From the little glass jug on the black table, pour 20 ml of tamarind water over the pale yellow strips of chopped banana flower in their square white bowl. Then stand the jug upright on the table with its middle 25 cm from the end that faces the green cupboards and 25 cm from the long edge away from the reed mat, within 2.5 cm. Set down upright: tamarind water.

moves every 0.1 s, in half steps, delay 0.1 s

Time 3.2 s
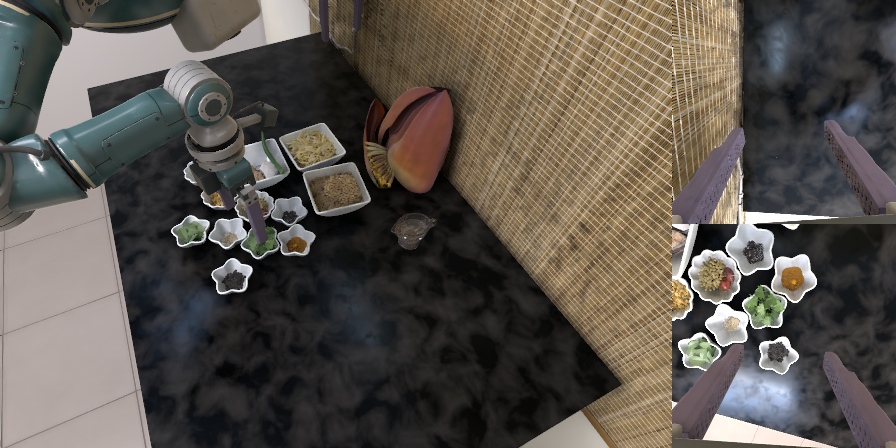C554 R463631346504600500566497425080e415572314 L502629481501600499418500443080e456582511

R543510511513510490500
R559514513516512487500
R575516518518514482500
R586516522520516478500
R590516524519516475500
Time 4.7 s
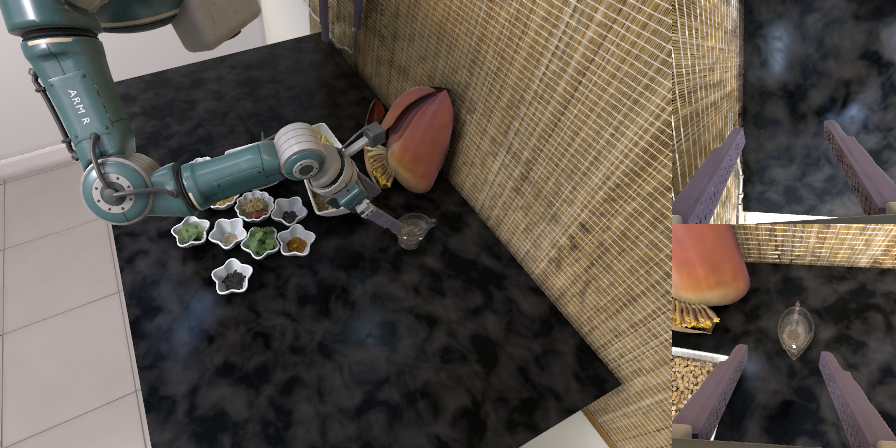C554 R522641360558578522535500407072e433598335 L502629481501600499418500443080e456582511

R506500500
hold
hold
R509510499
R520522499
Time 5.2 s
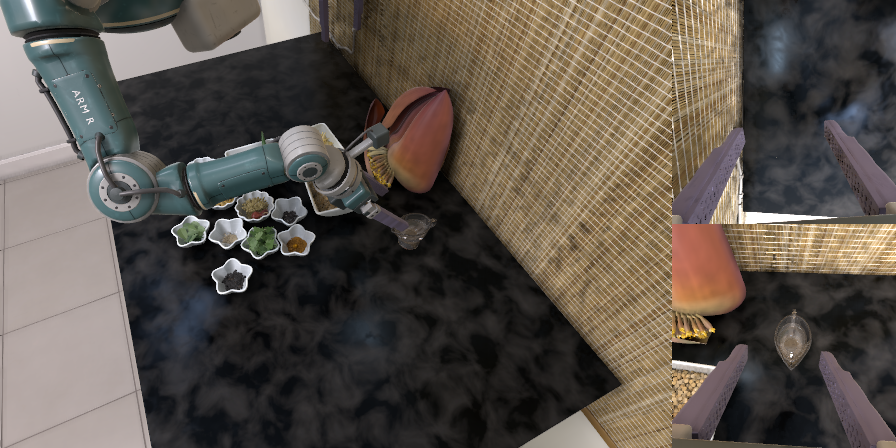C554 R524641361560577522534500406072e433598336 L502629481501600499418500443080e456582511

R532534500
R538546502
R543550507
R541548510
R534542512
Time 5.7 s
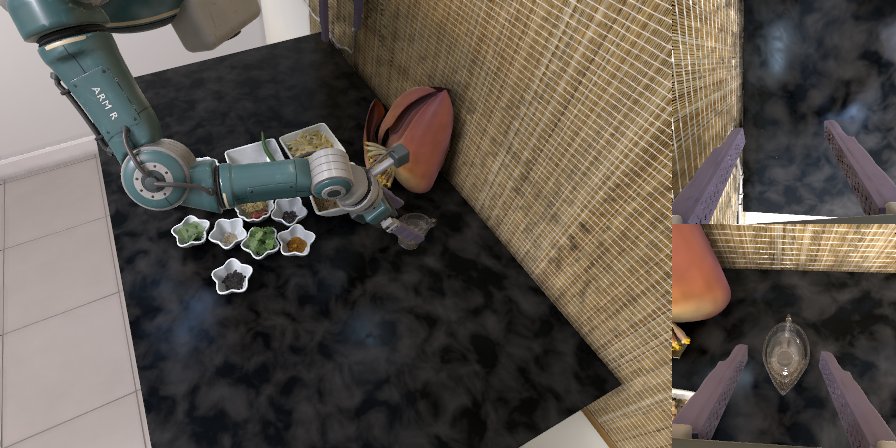C554 R534652361560577523535501406072e441599342 L502629481501600499418500443080e456582511

R528536511
R519526508
R511514505
R506506502
R503502499
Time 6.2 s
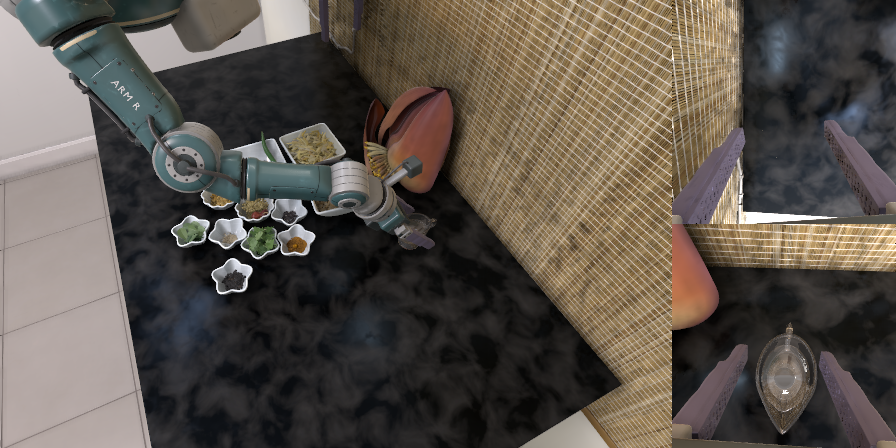C554 R539659363560577522535500406072e450598349 L502629481501600499418500443080e456582511

hold
hold
R500500500500500500472
hold
hold
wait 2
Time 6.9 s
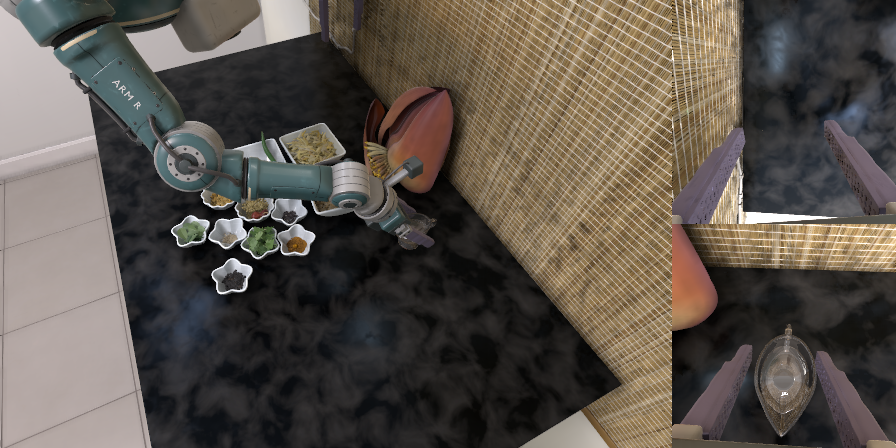C554 R539659363560577522535500406059e450598349 L502629481501600499418500443080e456582511

hold
hold
hold
R498500499500500500492
hold
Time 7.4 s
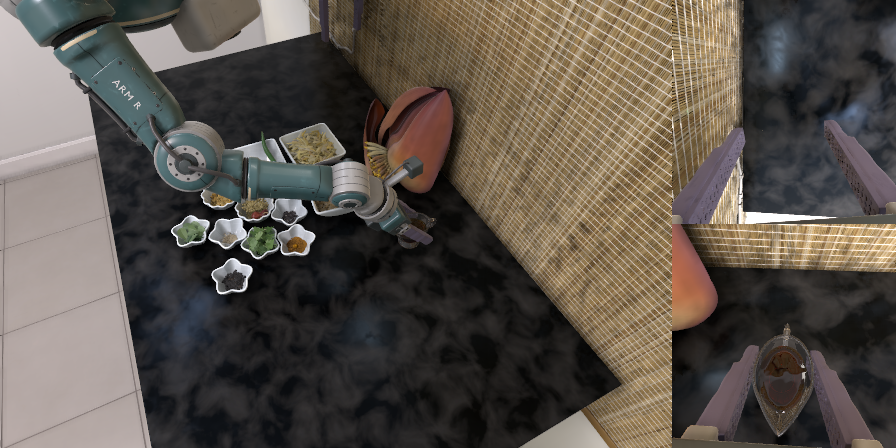C554 R539659363560577522535500406050e450598349 L502629481501600499418500443080e456582511

R500500500
hold
hold
hold
hold
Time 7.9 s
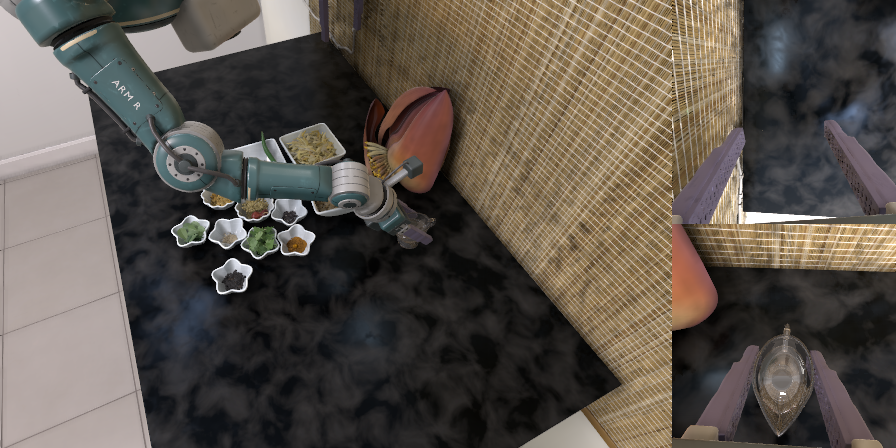C554 R539659363560577522535500406050e450598349 L502629481501600499418500443080e456582511

R500488500
R497474501
R497454501
R494434504500496500500e488500482
R485420511500490500500
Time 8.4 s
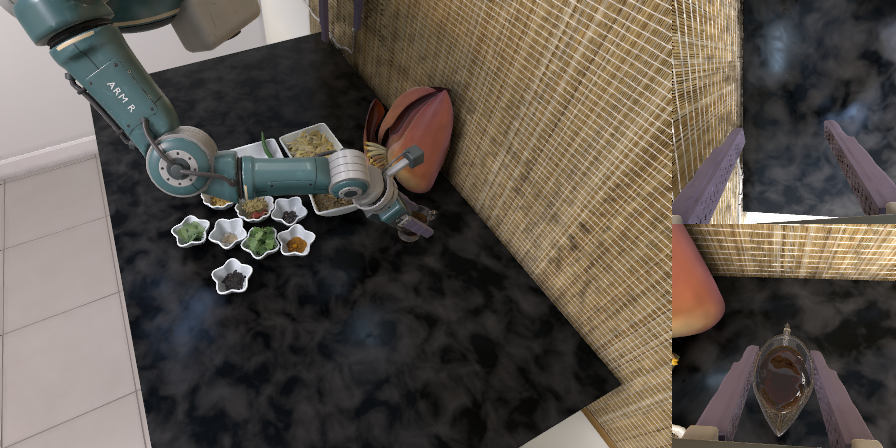C554 R539652364560577522535500406050e448598347 L502629481500600499418500443080e456582511

R468414521500486500500
R445434534500484500500
R427462548500482500500
R417482561502480501500
R417494566502478501500
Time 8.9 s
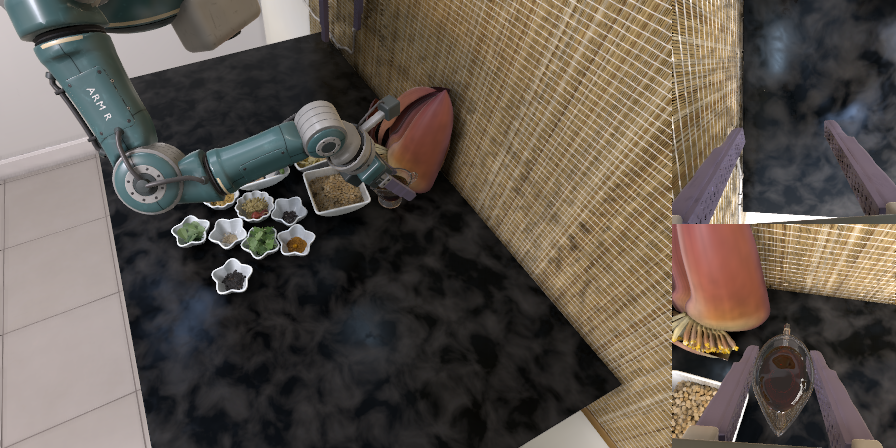C554 R526636372557577529547499412050e440598340 L502629481500600499418500443080e456582511

R421500572502476501500
R427502578502474501500
R435502586503474497500
R442502591507474494500
R450504596509476493500
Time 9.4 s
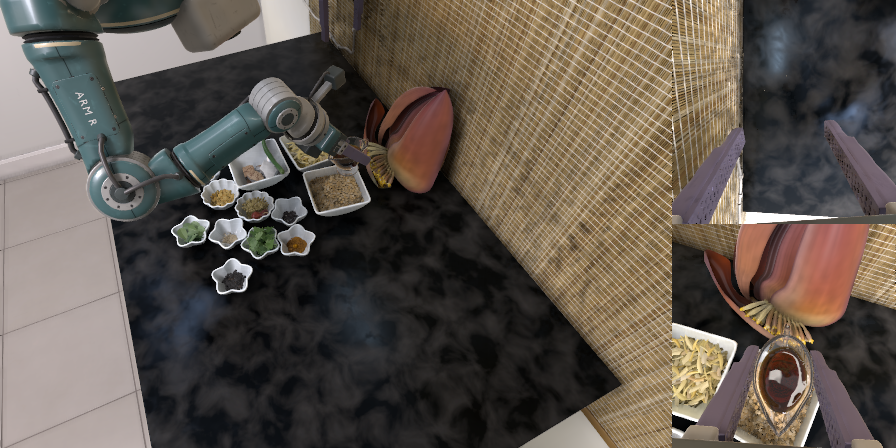C554 R507636393550575542565499424050e430601339 L502629481500600499418500443080e456582511

R459506600510476491500
R470510600510478491500
R477514599510482491500
R484516588509486493500
R488516571506490496500
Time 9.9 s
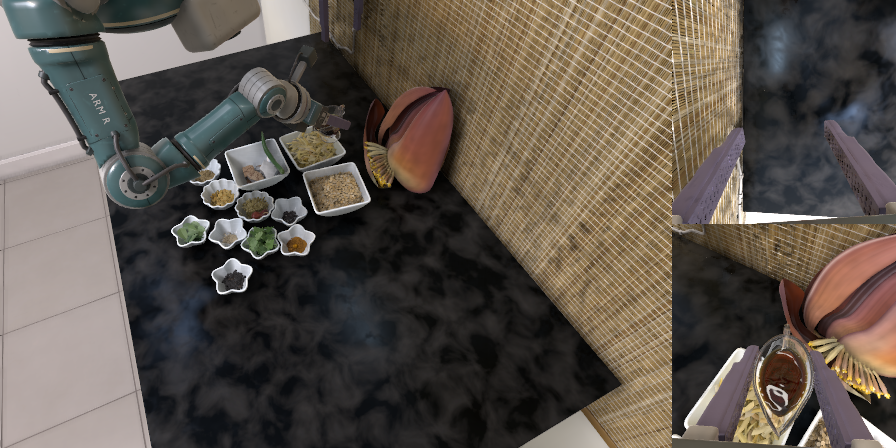C554 R498638419546567558578500438050e427606349 L502629481501600499418500443080e456582511

R493512549503494497500
R496506531503496499500
R497502514
hold
hold
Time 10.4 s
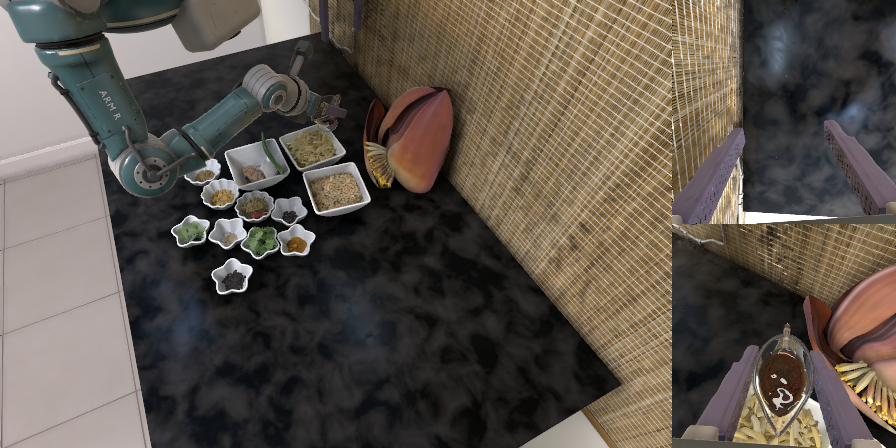C554 R497641429545565562581500441050e428608356 L502629481501600499418500443080e456582511

hold
hold
hold
hold
R502496501509500493500
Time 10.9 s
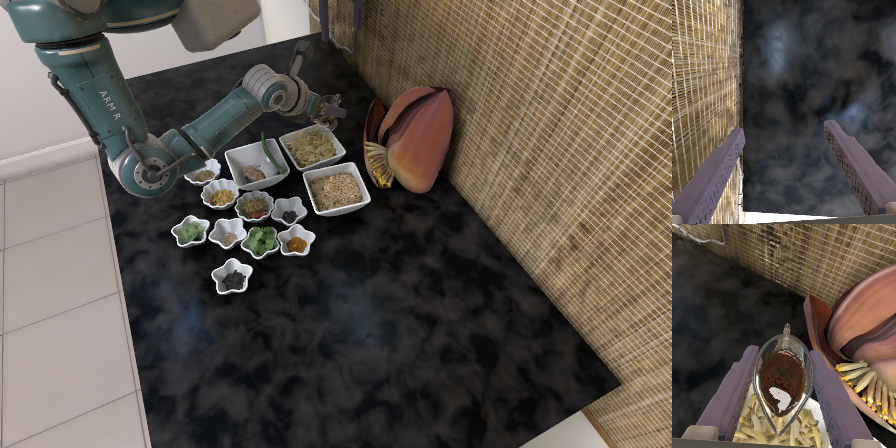C554 R497641429545565562581500441050e428608356 L502629481501600499418500443080e456582511

R503492503519500486500
R501492503522500483500
R500492500524500484500
R500490500524500484500
R500492500521500485500
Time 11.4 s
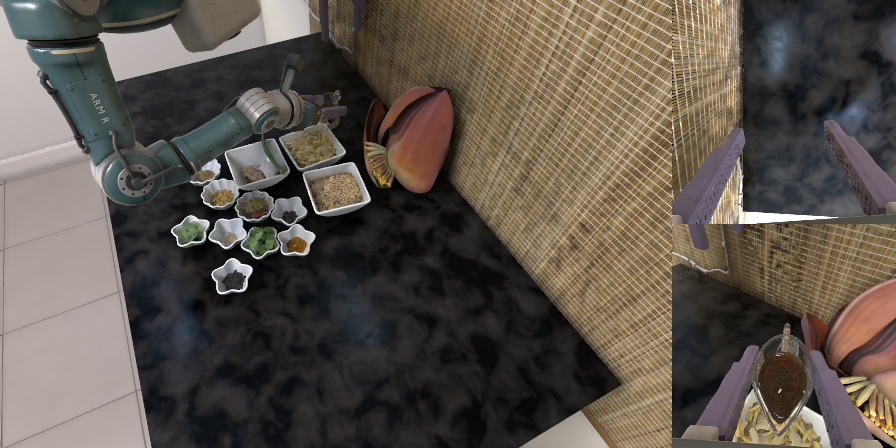C554 R497639429552547572581500441050e424608351 L502629481501600499418500443080e456582511

R500492500521500485500
R500492500519498486500
R499492502518498488500
R501494498515500489500
R502496496513502490500
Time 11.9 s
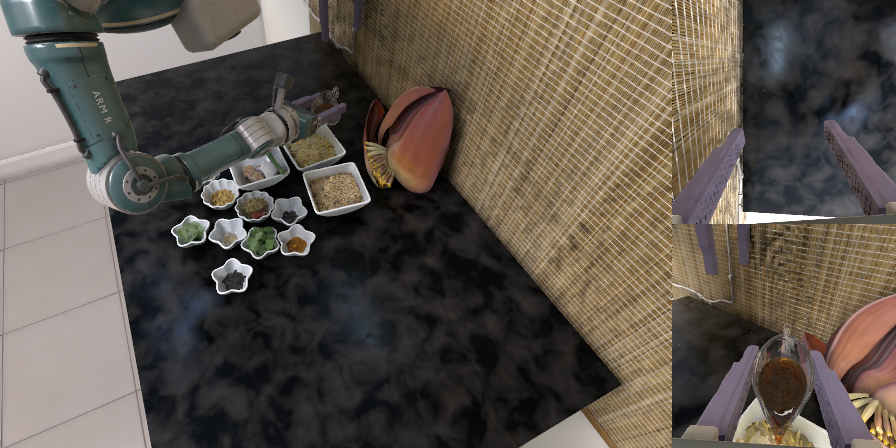C554 R497637430556526578581500442050e428604343 L502629481501600499418500443080e456582511

R500498496512500492500
R500498496509500493500e534484490
R500496496507500494500
R500498500506500496500
R500498500505500498500
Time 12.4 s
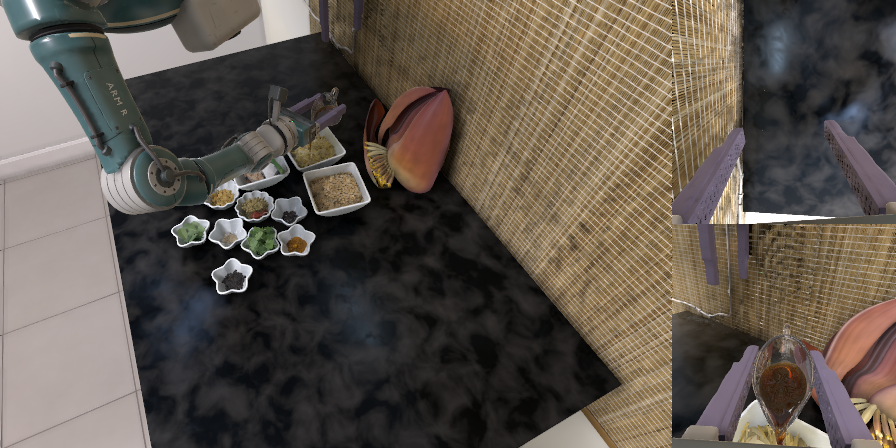C554 R497636428558516580581500441050e436599339 L502629481501600499418500443080e456582511

R500498500505500498500
hold
hold
R500498500501500498500
hold
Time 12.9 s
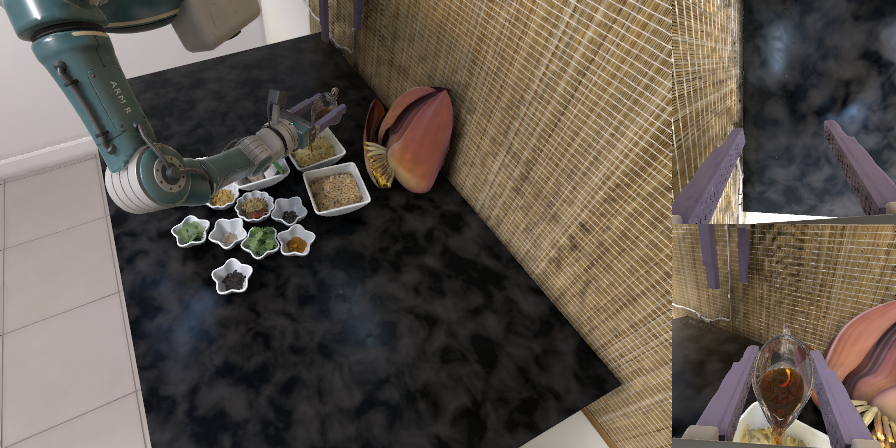C554 R497636428558513580581500441050e438599340 L502629481501600499418500443080e456582511

hold
R500500500502500501500
hold
R502502501494500504500
R503504503488500508500
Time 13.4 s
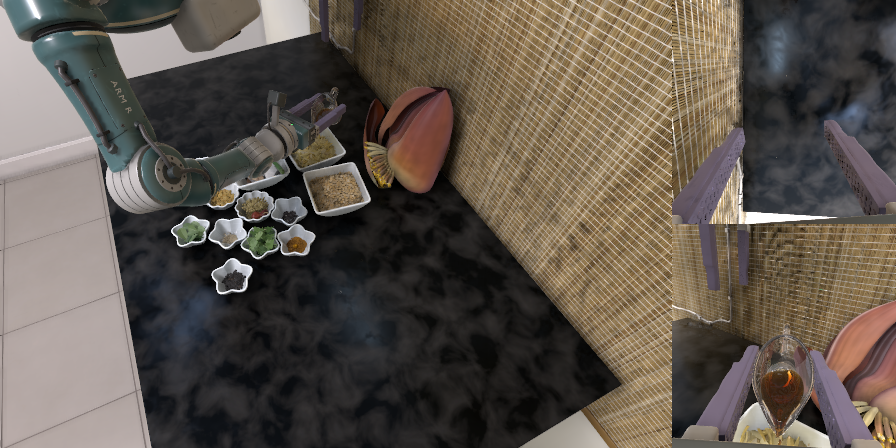C554 R497636428558512580581500441050e438599340 L502629481501600499418500443080e456582511

R502504505485500511500
R500500511483498510500
R497500507482498512500
R498506499479500515500
R502512494474502517500
